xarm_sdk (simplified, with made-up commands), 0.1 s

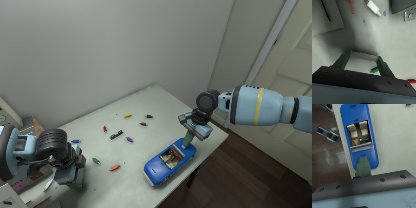R 488 -123 69, -21 28 -94, 79 61 1, 0. L 380 288 23, 1 1 -100, 98 21 1, 75. Base. Head 0 42. Camera 169 0 574, 74 0 -67, 0 -100 0
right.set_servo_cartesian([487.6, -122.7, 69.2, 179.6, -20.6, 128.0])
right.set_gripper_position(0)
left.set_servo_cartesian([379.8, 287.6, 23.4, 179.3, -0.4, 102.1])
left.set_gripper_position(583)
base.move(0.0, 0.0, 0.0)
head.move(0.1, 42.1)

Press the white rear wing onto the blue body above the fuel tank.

right.set_servo_cartesian([487.3, -123.1, 66.6, 179.7, -20.5, 127.9])
right.set_gripper_position(7)
left.set_servo_cartesian([379.6, 279.4, 50.5, 179.3, -0.4, 102.8])
left.set_gripper_position(507)
